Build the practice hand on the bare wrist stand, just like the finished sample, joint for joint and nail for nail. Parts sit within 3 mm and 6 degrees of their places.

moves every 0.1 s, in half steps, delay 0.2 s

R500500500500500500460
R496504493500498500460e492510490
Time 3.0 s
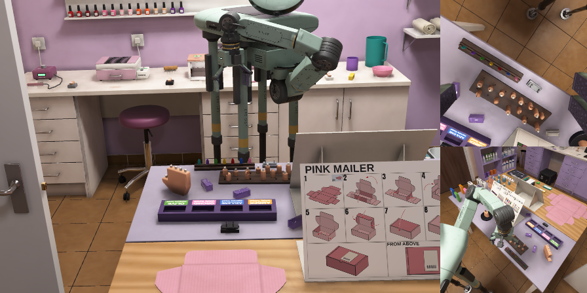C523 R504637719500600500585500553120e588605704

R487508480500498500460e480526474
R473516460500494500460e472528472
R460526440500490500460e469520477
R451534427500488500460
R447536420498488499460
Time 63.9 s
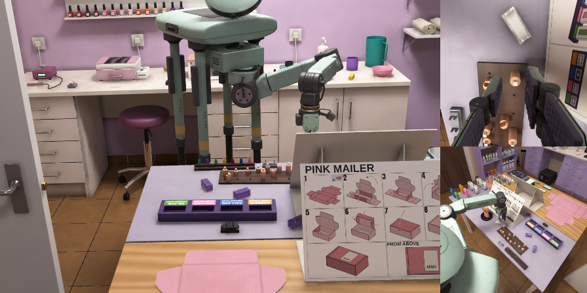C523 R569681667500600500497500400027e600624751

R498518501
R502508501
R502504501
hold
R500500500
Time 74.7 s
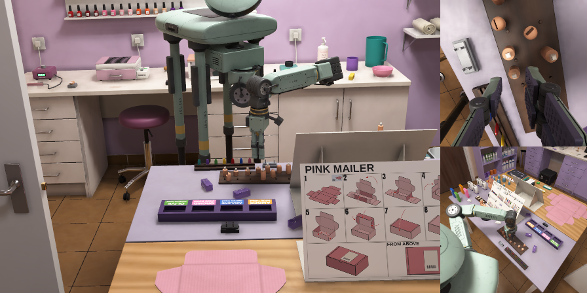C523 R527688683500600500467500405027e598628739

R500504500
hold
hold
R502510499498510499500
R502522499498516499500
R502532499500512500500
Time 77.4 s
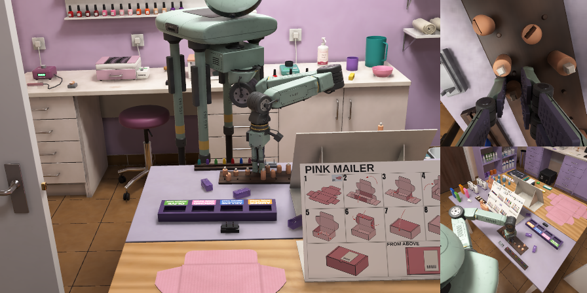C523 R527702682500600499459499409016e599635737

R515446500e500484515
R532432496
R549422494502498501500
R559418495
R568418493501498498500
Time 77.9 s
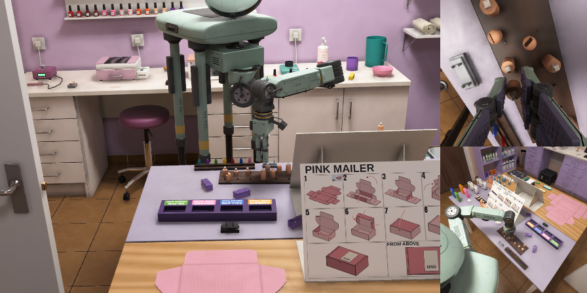C523 R532689682499600499459499409016e599632741

R574426493
R583436491e505494535
R591444491500498500500
R596456490
R600462489501498498500
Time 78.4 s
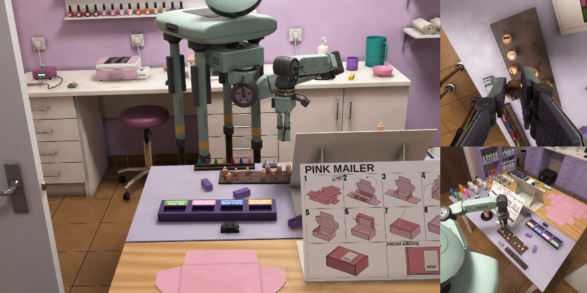C523 R552669680499600499461499408016e601626753

R602462490
R600464489501498498500
R602464490e492470516
R600466491501498498500e489466512
R601464492
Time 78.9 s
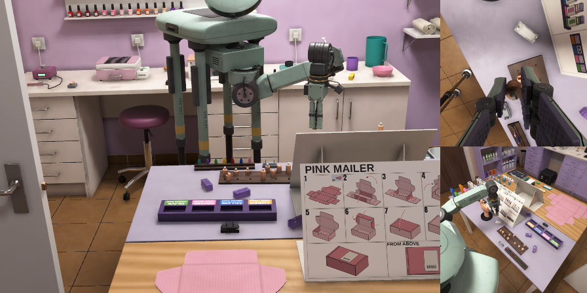C523 R579658677499600500462499407016e602626760

R602466490499498498500
R603466488
R603464488
R600464489501498498500
R600466489
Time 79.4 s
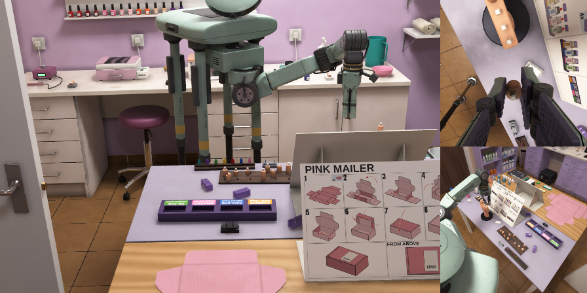C523 R607648675499600500464499407016e600621759

R587470490499498496500
R575478491
R552496493
R528512495
R513518497501500498500
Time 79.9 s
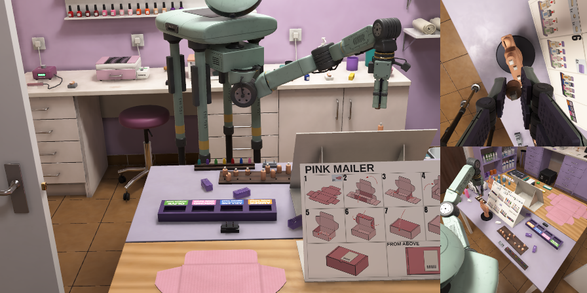C523 R630640672499600500465499406016e596617747

R504516499
R500510500
hold
hold
R501510498
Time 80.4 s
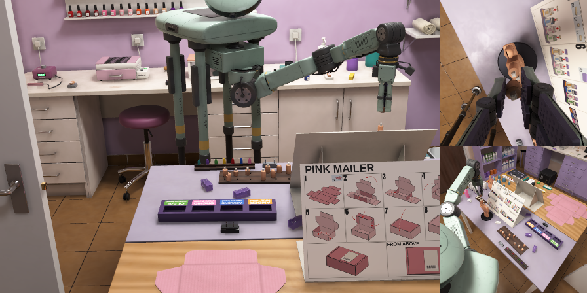C523 R633644672500600500465500406016e596619746

R501520498
R500526500
R499526502
R499524502
R502522501
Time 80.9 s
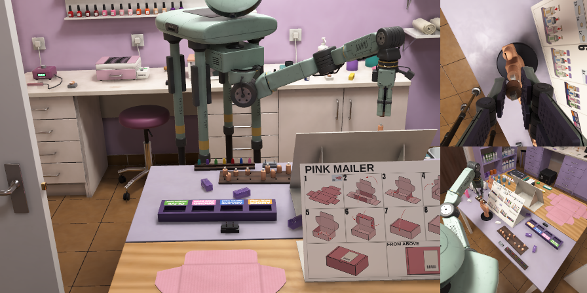C523 R633648672500600500465500406016e597620747

R501520498
R500514500
R500512500
R500510500
R500510500
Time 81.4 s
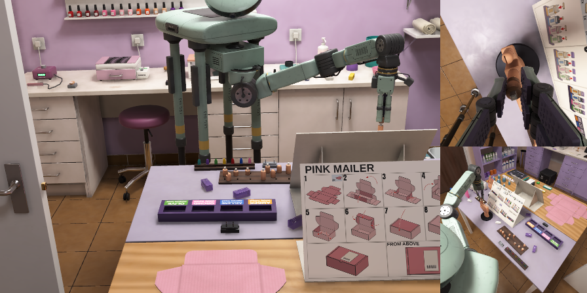C523 R633653672500600500465500406016e599623750

R500510500
R500508500
R500504500
R500502500
hold
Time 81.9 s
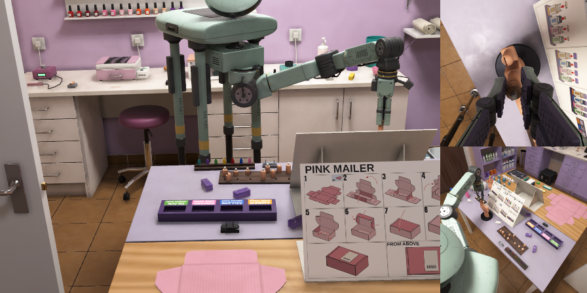C523 R633656672500600500465500406016e600625750

hold
R500500500500500500510
hold
hold
hold
hold
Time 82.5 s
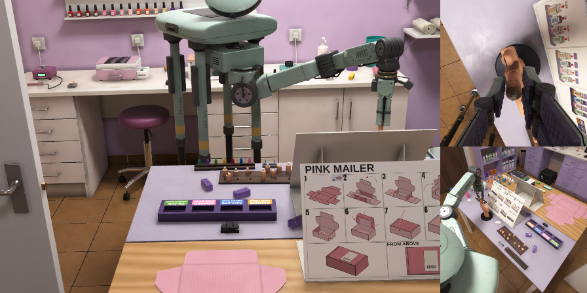C523 R633656672500600500465500406020e600625751

hold
R500484500
R498470499
R492460500
R484460500500502500500
R459478499500506500500
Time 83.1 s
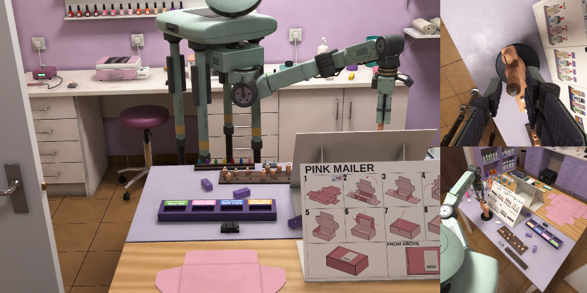C523 R633653672500600500465500406027e599623750

R432500499500510500500
R414514498500512500500
R402520497500516500500
R399522498501516502500
R395524497501516502500e506514508
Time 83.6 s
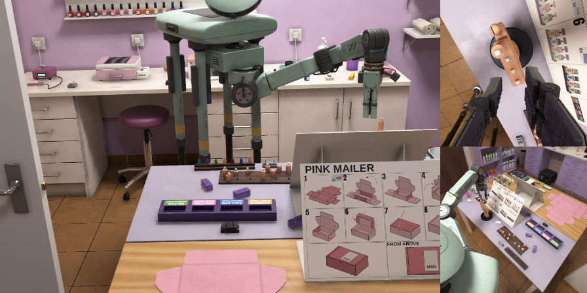C523 R618649671501600499459500409027e599621754

R393526497499516502500e506514502
R395524497499516502500e503508497
R393524497501518502500e501506488
R395524497501518502500e499506481
R397526498501516502500e498506477
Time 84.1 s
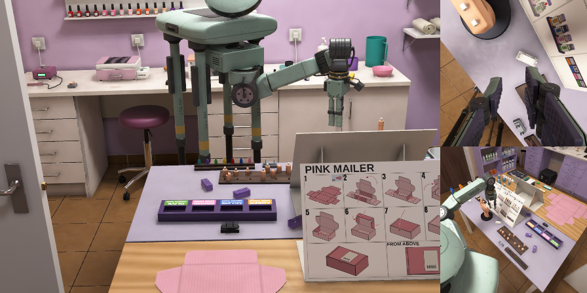C523 R590655671501600500445500416027e600623756

R397524498499516502500
R395524497499516502500
R395524497499516502500
R393524497501518502500
R395524497501516502500
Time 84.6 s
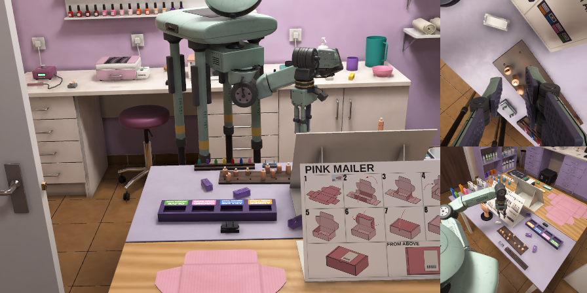C523 R562662670501600500433500426027e599623749

R395526497499516502500
R398526496499516502500e476504440
R397526498500518500500
R397530498500518500500
R399538498499516502500
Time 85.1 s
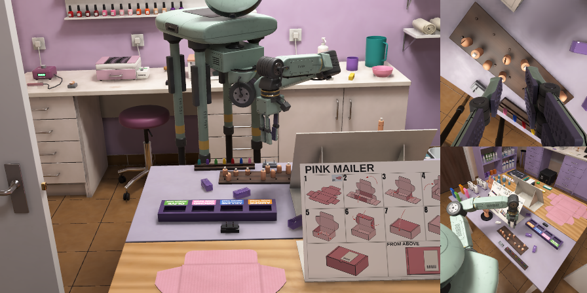C523 R533669670500600500422500437027e593622735

R403544497499516502500
R414550496499516502500
R422554498499514502500
R447550498499510502500
R471542499
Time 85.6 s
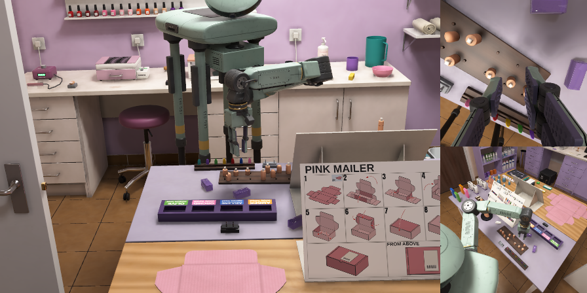C523 R506680669501600500413501451027e582623717

R490530499
R498518501e502516494
R500508500
R500504500
hold
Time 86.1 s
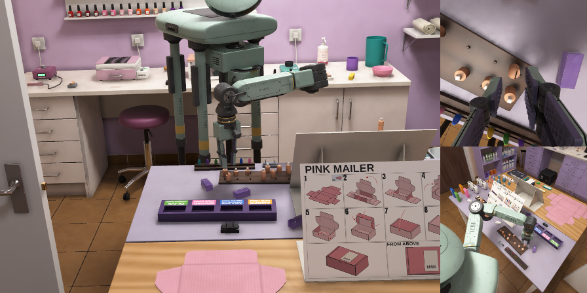C523 R498690669500600500411500454027e578627710

hold
R500510500
R500522500500502500500
R500530500
R500536500
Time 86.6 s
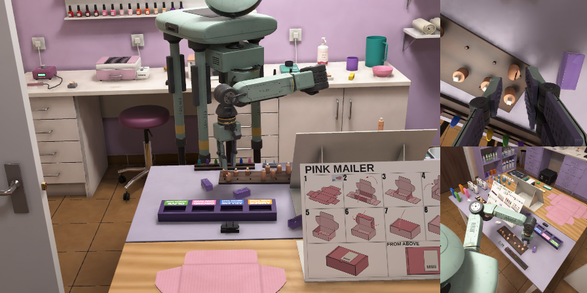C523 R498691669500600500411500454027e579628710

R500534500
R502530501
R500522500
R500514500
R500506500
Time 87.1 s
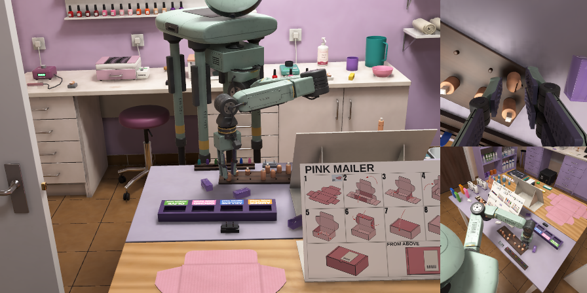C523 R498700669500600500411500455027e579632709

R500502500
hold
hold
R500500500500500500473
hold
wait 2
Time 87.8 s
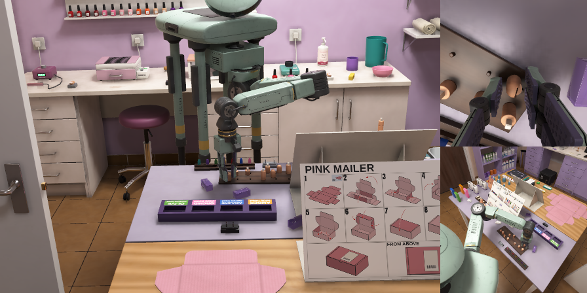C523 R498702669500600500411500455026e579633708

hold
hold
hold
hold
hold
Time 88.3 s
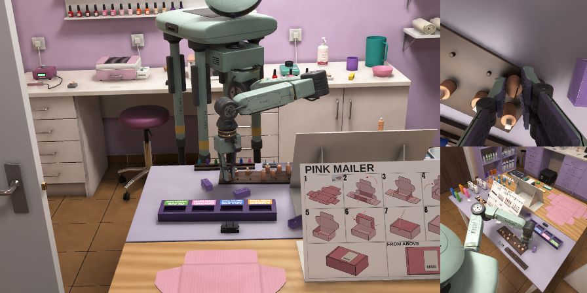C523 R498702669500600500411500455016e579633708

hold
R500486500
R504468501
R516444500500510500500
R533426500500522500500
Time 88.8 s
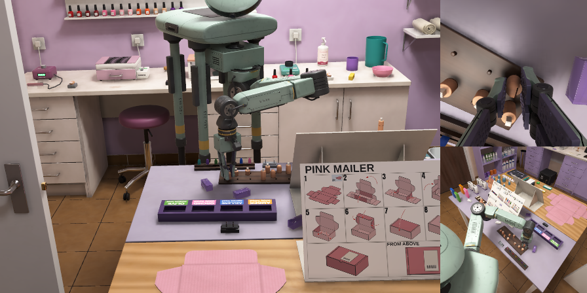C523 R498701669500600500411500455016e579632709

R548416500500530500500
R560414501501536498500
R570420502501538498500e530494543
R578428502502536499500e532504544
R586440502502536499500
